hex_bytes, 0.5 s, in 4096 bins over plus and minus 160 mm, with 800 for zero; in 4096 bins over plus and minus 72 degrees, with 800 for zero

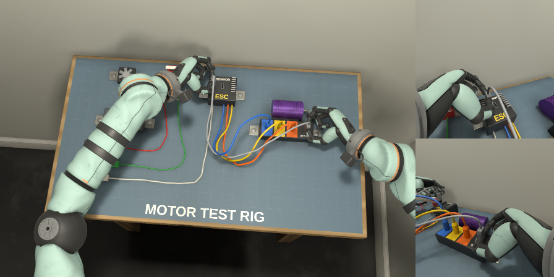R 214 948 337, -75 66 7, 2 -9 100, 4, tips 19 27 91, 16 48 92, 5 38 53. L 8 911 435, 73 69 -4, -7 2 -100, 4, tips 16 -27 90, 17 -49 92, 5 -38 52. Base. Camera 979, -1 95 31, 100 1 0

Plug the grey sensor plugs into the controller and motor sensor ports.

7FC805802800800800FFF80080080080080080080080080085E7DB87A7C5799816FFF800800800800800800800800800800800800
